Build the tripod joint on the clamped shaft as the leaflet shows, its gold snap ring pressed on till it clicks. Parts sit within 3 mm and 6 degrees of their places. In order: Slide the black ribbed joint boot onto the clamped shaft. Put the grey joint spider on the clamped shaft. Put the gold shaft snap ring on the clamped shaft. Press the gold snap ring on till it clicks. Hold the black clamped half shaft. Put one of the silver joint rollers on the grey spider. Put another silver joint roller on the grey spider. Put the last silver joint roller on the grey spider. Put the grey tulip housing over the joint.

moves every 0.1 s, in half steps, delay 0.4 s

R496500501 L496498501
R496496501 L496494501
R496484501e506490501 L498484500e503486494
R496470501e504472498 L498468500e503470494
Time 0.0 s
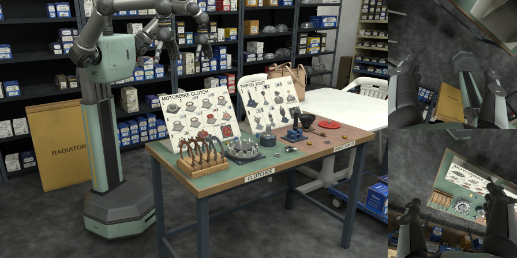C522 R465564635500600501553500585126t500425645i523574647m500574647r477574647e394501663 L513579748500600499448499414126t500576645i523426647m500426647r477426647e466503807

R494458501e506462501 L496456501e503460494
R494448501e511464511 L494446501e499456492
R496444501e511460509 L496444501e499454490
R496452501e509460505 L498450500e501456490
R496454501e506460503 L498454498e503456492
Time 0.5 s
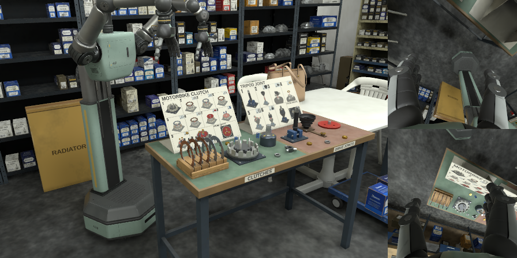C522 R465558635500600501553500585126t500425645i523574647m500574647r477574647e394495663 L513574748499600500448499414126t500576645i523426647m500426647r477426647e466497807

R496456501e506462503 L498454498e503458492
R496454501e506460503 L496452501e501456492
R496456501e506462501 L496454501e501458494
R496456501e508462501 L496454501e503458494
R496462501e506462499 L496462501e505462495
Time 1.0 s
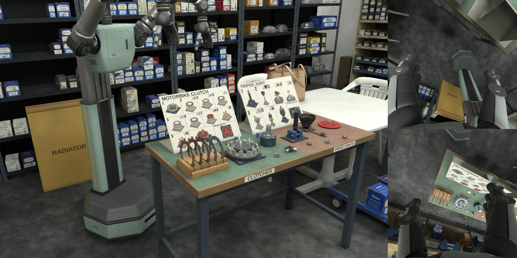C522 R465545635500600501553500585126t500425645i523574647m500574647r477574647e394485664 L513561748499600499448499414126t500576645i523426647m500426647r477426647e465487807

R496476501e501470494 L496476501e507470495
R496490499 L498488498
hold
hold
hold
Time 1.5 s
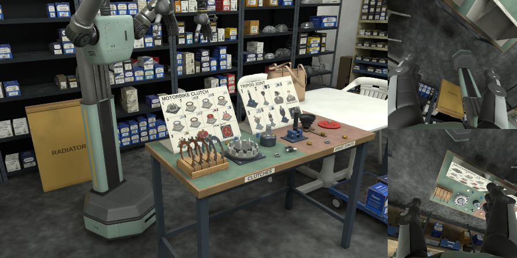C522 R465534635500600501553500585126t500425645i523574647m500574647r477574647e394473664 L513550748500600499448499414126t500576645i523426647m500426647r477426647e465474807

R494498503
hold
B500498502
L496498501 B500493505
B500488509
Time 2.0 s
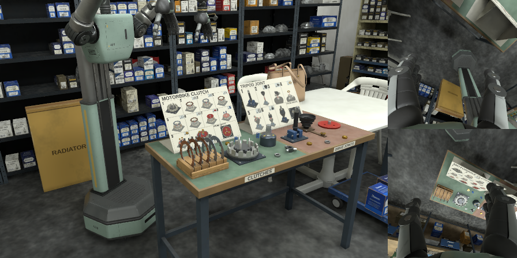C522 R465534635500600501553500585126t500425645i523574647m500574647r477574647e394471663 L513549748499600500448499414126t500576645i523426647m500426647r477426647e466473807

B500483512
B500478515
B500473519
B500469523
B500465526
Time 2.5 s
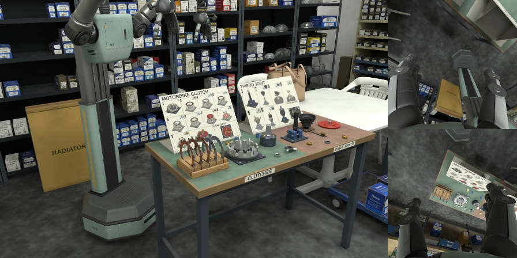C522 R466534634500600500550500586126t500425645i523574647m500574647r477574647e394471660 L511549748499600499450499413126t500576645i523426647m500426647r477426647e462473806

B500461529
B501457531
B501453535
B501449538
B501445540
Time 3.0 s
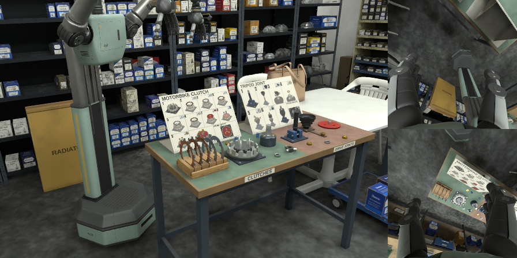C522 R467534628500600500543500590126t500425645i523574647m500574647r477574647e393471649 L502549746500600499458499409126t500576645i523426647m500426647r477426647e448473800

B501443541
B502440544
B502436547
B502434548
B502433550
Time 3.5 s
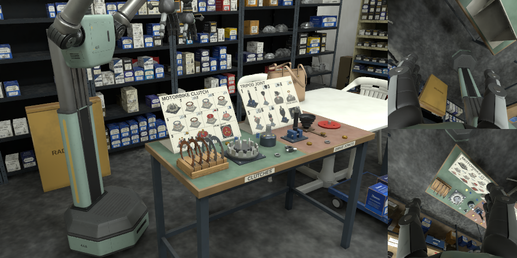C522 R471534620500600500529500596126t500425645i523574647m500574647r477574647e395471630 L489549742500600499472499404126t500576645i523426647m500426647r477426647e428473787

B502430552
B502428553
B502426554
B503428553
B503425555
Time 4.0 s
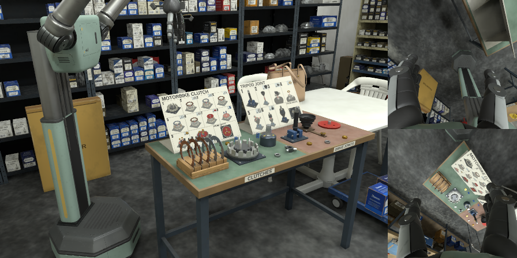C522 R478534611499600500511500599126t500425645i523574647m500574647r477574647e402471606 L473549734500600499490499400126t500576645i523426647m500426647r477426647e404473767

B503425555
B502426554
B502427554
B503427554
B503426554
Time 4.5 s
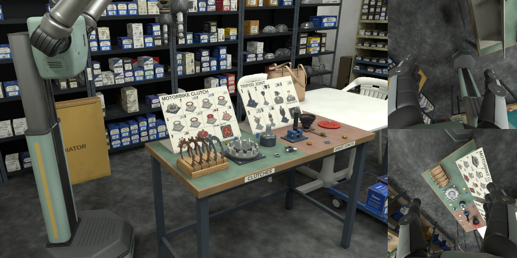C522 R487534602499600500490500600126t500425645i523574647m500574647r477574647e414471582 L457549721500600499511499401126t500576645i523426647m500426647r477426647e383473739

B502429552
B502432550
B502431551
B502435548
B502436547
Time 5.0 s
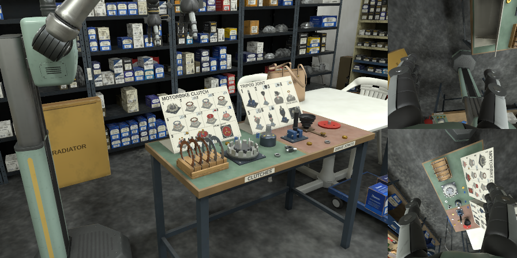C522 R498534595499600500470500595126t500425645i523574647m500574647r477574647e430471561 L444549706500600499531499405126t500576645i523426647m500426647r477426647e368473709

B502438545
B501442543
B501447539
B501450537
B501453535
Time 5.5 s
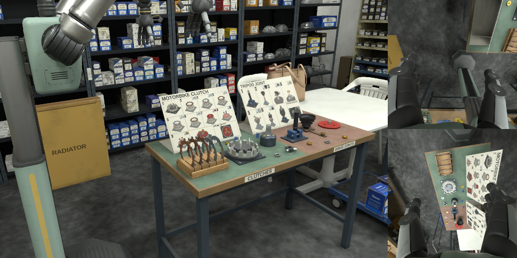C522 R509534592499600500453500588126t500425645i523574647m500574647r477574647e448471545 L436549691500600499548499412126t500576645i523426647m500426647r477426647e360473680

B501457532
B500460529
B500465526
B500470522
B500474519
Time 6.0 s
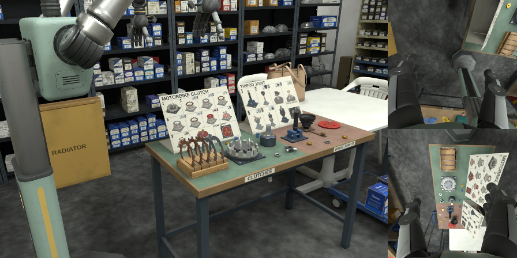C522 R517534590499600500441500581126t500425645i523574647m500574647r477574647e463471536 L431549678500600499559499420126t500576645i523426647m500426647r477426647e358473657

B500478516
B500483513
B500488509
B500493505
hold
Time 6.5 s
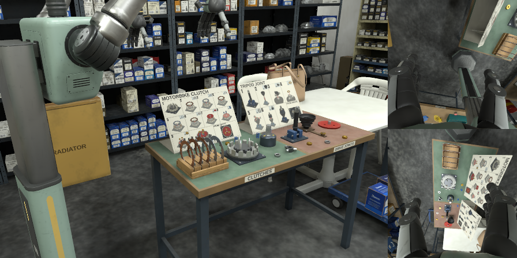C522 R522534590499600500435500576126t500425645i523574647m500574647r477574647e473471531 L429549670500600499566499425126t500576645i523426647m500426647r477426647e358473643

B499497503
B497492508
B494486514
B492481519
B491475524
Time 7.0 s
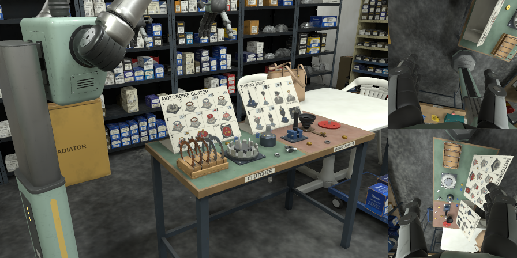C522 R523534590499600500434500575126t500425645i523574647m500574647r477574647e475471530 L429549669500600499567499426126t500576645i523426647m500426647r477426647e358473640

B489470529
B487466534
B486462538
B485457543
B483453547
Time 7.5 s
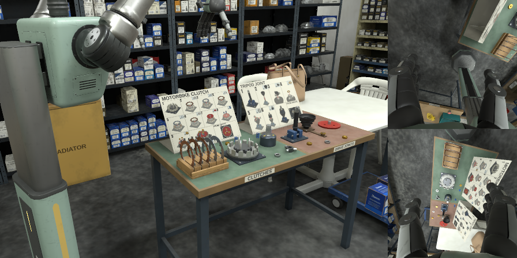C522 R522533590499600500428500569126t500425645i523574647m500574647r477574647e479471526 L421549661500600499573499432126t500576645i523426647m500426647r477426647e353472627

B482449551
B481445554
B480442557
B479440559
B479438561
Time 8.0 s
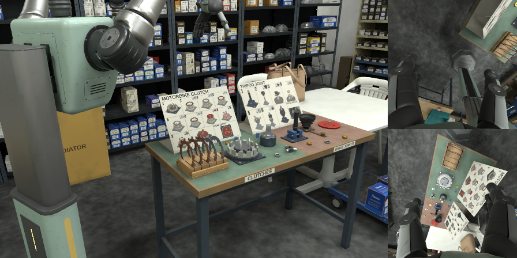C522 R519534591500600499417500556126t500425645i523574647m500574647r477574647e488471520 L408549644501600499583499445126t500576645i523426647m500426647r477426647e347473598

B478434565
B478433567
B477432567
B477431567
B477431568
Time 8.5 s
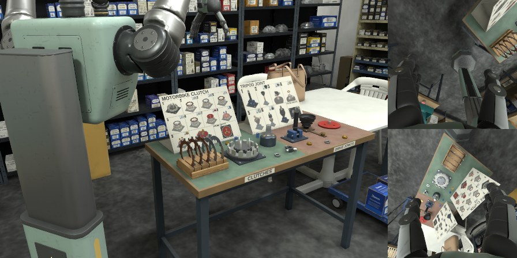C522 R516534590500600500407500536126t500425645i523574647m500574647r477574647e501471514 L396549616501600499594499465126t500576645i523426647m500426647r477426647e347473558

B477431569
B477429570
B477430568
B477431567
B478435564
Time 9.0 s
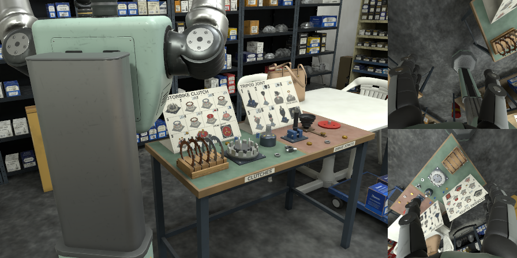C522 R513534587500600500401500511126t500425645i523574647m500574647r477574647e517471511 L390549582501600500600499491126t500576645i523426647m500426647r477426647e357473513

B479437563
B479438562
B479440560
B481444555
B482447552
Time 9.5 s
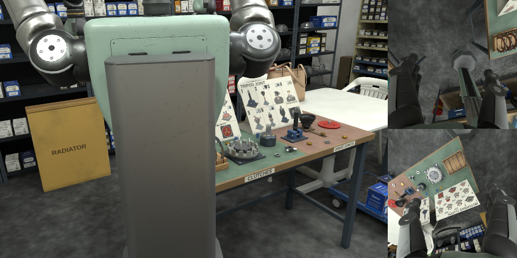C522 R511533585500600500401500485126t500425645i523574647m500574647r477574647e534471513 L393549549501600500599499516126t500576645i523426647m500426647r477426647e378473475

B482451549
B483455546
B486460540
B487463536
B488469531
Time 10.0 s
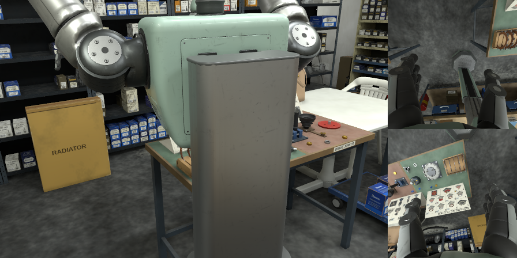C522 R508534583500600499406500465126t500425645i523574647m500574647r477574647e547471517 L401549523501600500593499536126t500576645i523426647m500426647r477426647e402473447

B490474526
B492478522
B494483517
B495489511
B497494506
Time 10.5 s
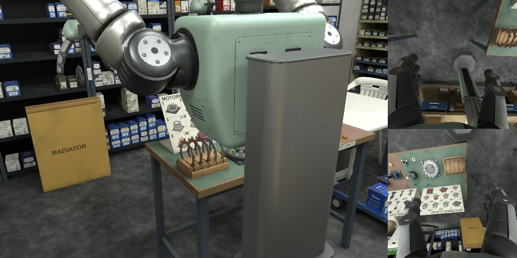C522 R508534581500600499411500454126t500425645i523574647m500574647r477574647e553471520 L409549509501600500588499547126t500576645i523426647m500426647r477426647e417473435

hold
hold
hold
hold
hold
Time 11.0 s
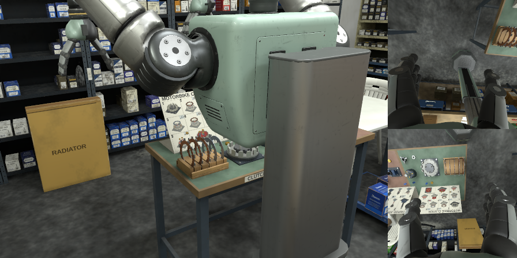C522 R508534581500600499413500450126t500425645i523574647m500574647r477574647e556471522 L412549504501600500586499551126t500576645i523426647m500426647r477426647e425473429

hold
Ri500502499r500502499
Ri500510496r500510496
Ri500517491r500517491
Ri500516491r500516491
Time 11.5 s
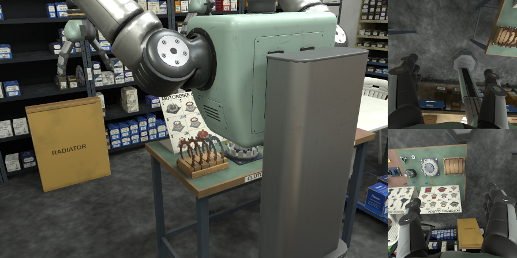C522 R507534580500600499413500450126t500425645i523574647m500574647r477574647e556471522 L411549504501600500586499551126t500576645i523426647m500426647r477426647e425473429

Ri500521486r500521486
hold
hold
hold
hold
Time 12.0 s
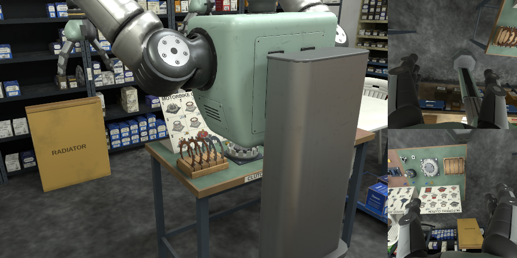C522 R507534580500600499413500450126t500425645i523592637m500574647r477592637e556471522 L411549504501600500586499551126t500576645i523426647m500426647r477426647e425473429

Ri500501499r500501499 Li500498499r500498499
Li500491496r500491496
Li500483491r500483491
Li500481489r500481489
Ri500502498r500502498 Li500480487r500480487
Li500485489r500485489
hold
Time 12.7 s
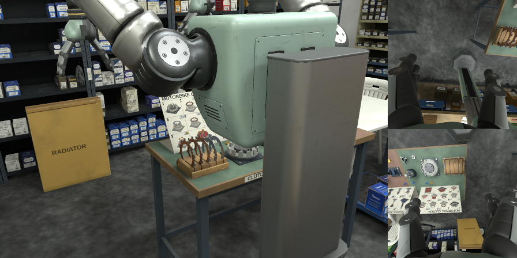C522 R507534580500600499413500450126t500424645i523601630m500574647r477601630e556471522 L411549504501600500586499551126t500576645i523419643m500426647r477419643e425473429

hold
hold
B500499500
B501495500
B503489500
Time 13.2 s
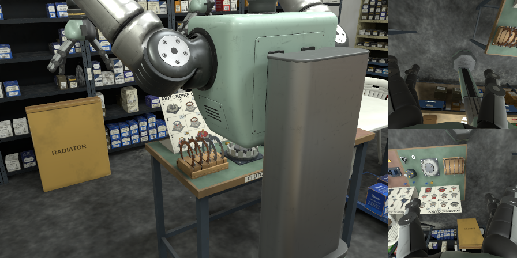C522 R507534580500600499413500450126t500424645i523601631m500574647r477601631e556471522 L411549504501600500586499551126t500576645i523398629m500426647r477398629e425473429

B505482500
B506476499
B507471499
B508466499
B510460499
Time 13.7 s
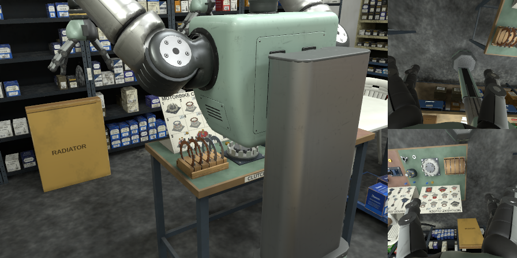C522 R510533583500600500413500450126t500424645i523601631m500574647r477601631e560471525 L414549506501600501586499551126t500576645i523397629m500426647r477397629e429473432

B511456499
B512452499
B513447499
B514442499
B514440499
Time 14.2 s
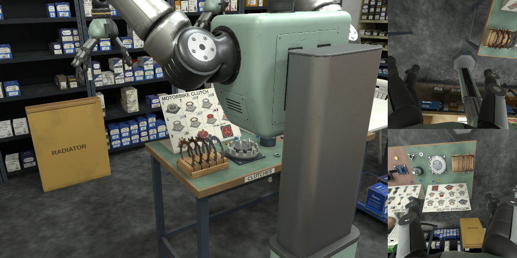C522 R525534597500600499413500450126t500424645i523601631m500574647r477601631e574471539 L429549521501600500586499551126t500576645i523397629m500426647r477397629e443473447

B516436498
B516434498
B517432498
B517431498
B517431498
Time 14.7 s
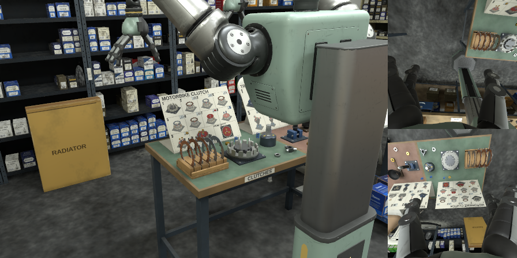C522 R550534620500600499413500451126t500424645i523601631m500574647r477601631e598471561 L453549544501600500586499550126t500576645i523397629m500426647r477397629e466473470

B517429499
B517429499
B518428498
B517430498
B517430498
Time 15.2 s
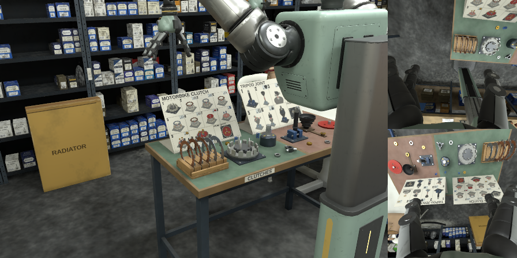C522 R576534645500600499413500451126t500424645i523601631m500574647r477601631e621471583 L479549570501600500587499550126t500576645i523397629m500426647r477397629e489473492

B516433499
B516435498
B515439499
B514442498
B514445499
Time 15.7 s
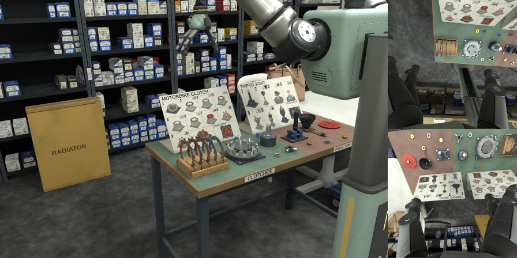C522 R609534675500600499412500452126t500424645i523601630m500574647r477601630e656471615 L511549600501600500587499549126t500576645i523397629m500426647r477397629e523473525

B513450499
B512453499
B510459499
B509463499
B507469499
